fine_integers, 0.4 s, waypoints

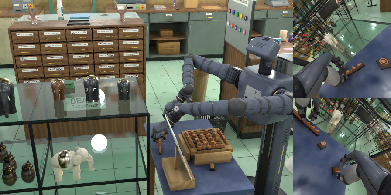R 479 -289 828, 1 0 -100, 96 -29 0, 21, tips 15 28 124, 23 65 125, 6 65 125, -10 40 66, -22 40 59. L 652 -99 829, 0 0 -100, -91 41 0, 20, tips 15 -29 124, 24 -64 125, 7 -64 125, -10 -40 66, -21 -40 59. Camera 1412 1379 1828, -38 -83 -41, -91 42 0
47868,-28860,82796,25193,18732,74,2140,1516,2847,12439,2345,6482,12511,641,6492,12539,-967,3983,6581,-2169,3961,5903,65218,-9875,82921,17033,-26387,-41,2007,1497,-2932,12434,2363,-6440,12520,655,-6437,12512,-972,-3992,6593,-2117,-3956,5895

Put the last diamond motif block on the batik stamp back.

47879,-28859,82795,25197,18732,75,2098,1523,2837,12441,2338,6444,12582,639,6499,12536,-967,3987,6544,-2156,3959,5907,65418,-9723,81190,17041,-26388,-36,1023,1497,-3432,12434,2364,-6040,12520,655,-5937,12512,-976,-3984,6588,-2178,-3963,5820
